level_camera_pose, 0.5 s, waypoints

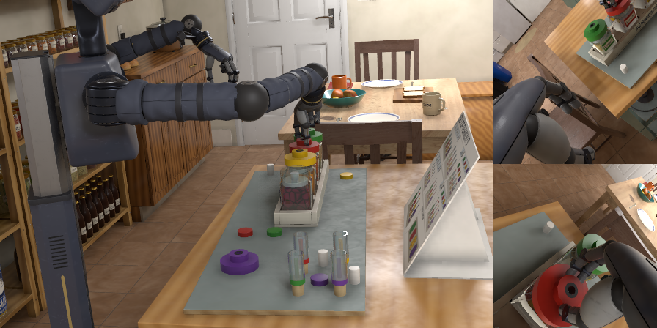R 128 501 1959, 1 100 0, -16 0 99, 35, tips 14 21 124, 25 72 125, 6 71 125, -9 40 62, -20 39 56. L -114 383 2345, 1 100 0, -89 1 45, 56, tips 16 -11 124, 23 -82 126, 6 -82 125, -10 -40 66, -21 -39 59. Base. Camera 669, -2 28 96, 100 8 0
R532625740501600500484500599035t500500500i500500500m500500500r500500500l500500500 L471596836501600500411501545056t500500500i500500500m500500500r500500500l500500500 B500500500

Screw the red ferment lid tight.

R532625740500600500546500589020t506534489i497481494m500483494r499500496l500501496 L471596836500600501411500545056t501500500
